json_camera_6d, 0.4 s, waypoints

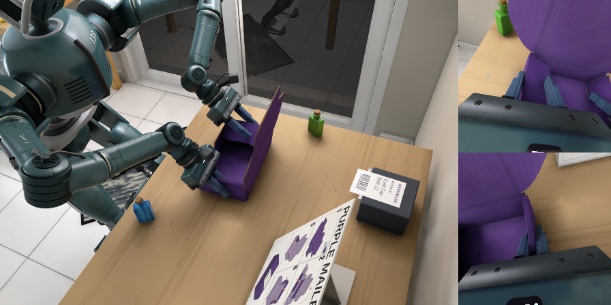R -7 98 1022, 67 65 36, -37 71 -59, 9. L 58 -68 1108, 74 64 21, -39 66 -64, 42. Base. Camera 852, -9 -66 -74
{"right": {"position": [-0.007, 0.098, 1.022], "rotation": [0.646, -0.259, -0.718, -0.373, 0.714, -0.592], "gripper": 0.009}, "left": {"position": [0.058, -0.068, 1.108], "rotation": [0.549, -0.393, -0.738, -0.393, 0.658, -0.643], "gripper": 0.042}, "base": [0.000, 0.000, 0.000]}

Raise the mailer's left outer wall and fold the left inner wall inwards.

{"right": {"position": [-0.005, 0.104, 1.029], "rotation": [0.640, -0.265, -0.722, -0.372, 0.714, -0.593], "gripper": 0.007}, "left": {"position": [0.063, -0.069, 1.106], "rotation": [0.645, -0.399, -0.651, -0.366, 0.587, -0.722], "gripper": 0.057}, "base": [0.000, 0.000, 0.000]}
